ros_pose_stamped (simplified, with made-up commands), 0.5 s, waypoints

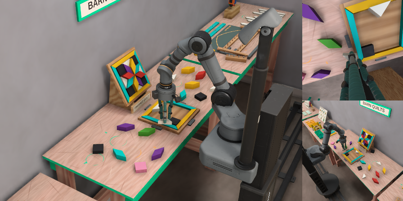R 460 -62 87, -1 1 -100, 44 -90 -1, 31. Base. Camera -412 1478 1377, 44 -71 -55, -85 -53 0
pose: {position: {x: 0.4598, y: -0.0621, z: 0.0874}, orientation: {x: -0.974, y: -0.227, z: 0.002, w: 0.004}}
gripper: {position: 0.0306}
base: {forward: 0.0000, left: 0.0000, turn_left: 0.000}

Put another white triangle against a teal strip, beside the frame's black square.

pose: {position: {x: 0.4996, y: -0.1114, z: 0.0844}, orientation: {x: -0.998, y: -0.057, z: 0.002, w: 0.002}}
gripper: {position: 0.0251}
base: {forward: 0.0000, left: -0.0001, turn_left: 0.000}
